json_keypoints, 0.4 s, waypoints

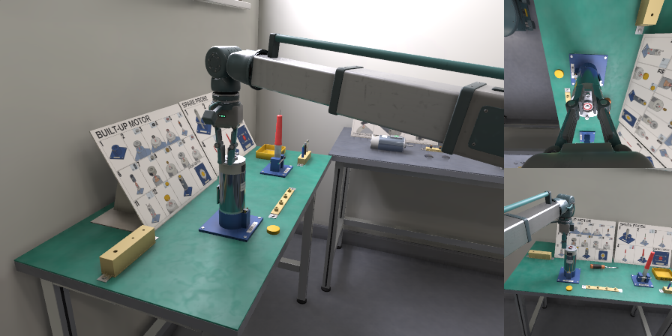R 805 -270 211, 0 0 -100, 100 8 0, 12. Base. Camera 452 498 500, 33 -88 -35, -93 -35 2
{"arm": {"points": [805.3, -270.6, 331.1, 788.9, -271.7, 211.1, 820.9, -269.2, 211.0]}, "base": [0.0, 0.0, 0.000]}

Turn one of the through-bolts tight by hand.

{"arm": {"points": [798.3, -273.2, 331.0, 788.9, -283.9, 211.1, 807.3, -262.5, 211.0]}}
